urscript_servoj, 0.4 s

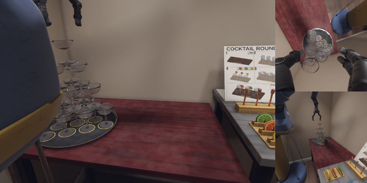R joints 123 13 -103 117 -70 26 38, 581 97 502, 1 0 -100, -92 39 -1, 109, tips 0 -67 177, 15 65 178, -15 65 178. Torso joints 805. Camera -13 -315 446, 92 20 -34, 21 -98 -3
servoj([2.1498, 0.2208, -1.8021, 2.0383, -1.2266, 0.4451, 0.6648])
rq_move(72)
set_thumb([0.000, -0.067, 0.177])
set_index([0.015, 0.065, 0.178])
set_middle([-0.015, 0.065, 0.178])
set_torso([0.805])

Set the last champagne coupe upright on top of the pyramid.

servoj([2.1608, 0.2997, -1.7703, 2.1932, -1.2255, 0.4431, 0.7466])
set_thumb([0.000, -0.067, 0.176])
